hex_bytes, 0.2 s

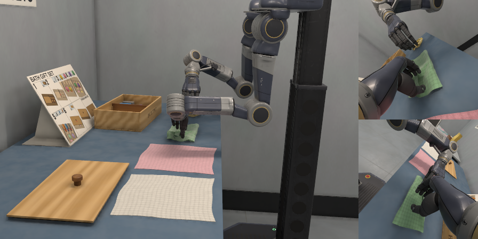R 79 373 1616, 5 100 -2, -9 -1 -100, 36, tips 15 21 124, 21 72 125, 4 72 126, -13 73 122, -28 75 109. L 26 440 1478, 4 93 37, -9 37 -93, 36, tips 15 -21 125, 21 -72 125, 4 -72 125, -13 -73 122, -27 -75 109. Base. Camera 475, 0 26 97, 100 -2 0

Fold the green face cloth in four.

800800800800800800A068008008008008008008008008008008008008008008007CF81D84A8078027FD9FF800800800800800800800800800800800800800800800800800800
